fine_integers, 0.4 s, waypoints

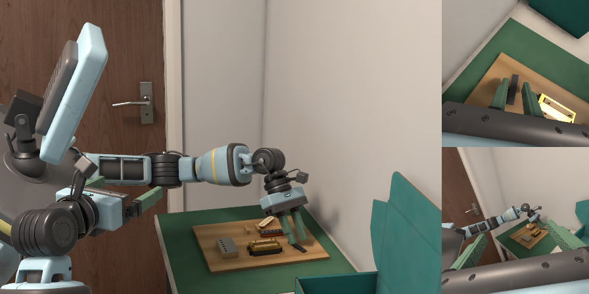R 386 -140 1132, 38 92 -7, 93 -38 3, 110. L 725 229 840, 36 -50 -79, -80 -60 0, 25. Camera 599 -1050 1552, -5 94 -35, 100 6 1
38617,-14018,113166,-15404,-10673,-14633,11000,72523,22937,83972,24306,-12232,8329,2539

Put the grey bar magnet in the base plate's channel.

38615,-14012,113162,-15403,-10677,-14633,11000,72533,22970,83053,24306,-12229,8342,2539
